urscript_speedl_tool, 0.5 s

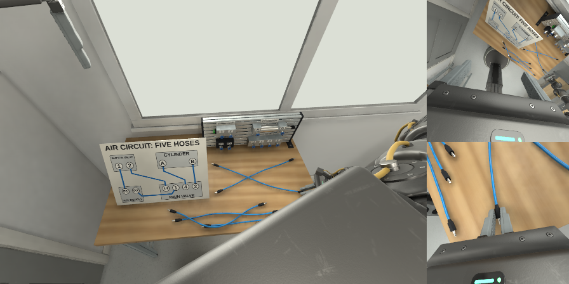R 422 783 336, -54 84 11, 19 0 98, 12. L -255 129 243, 0 100 0, 89 0 46, 110. Base. Head -27 51. Camera 807, 0 78 63, 100 0 0

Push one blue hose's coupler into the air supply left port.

speedl(in_tool([-0.011, -0.003, 0.002, 0.00, 0.00, 0.00]), a=5) # right
rq_move(255) # right
speedl(in_tool([0.000, 0.000, 0.000, 0.00, 0.00, 0.00]), a=5) # left
rq_move(0) # left
set_base([0.000, 0.000, 0.000])
set_head([0.00, 0.00])
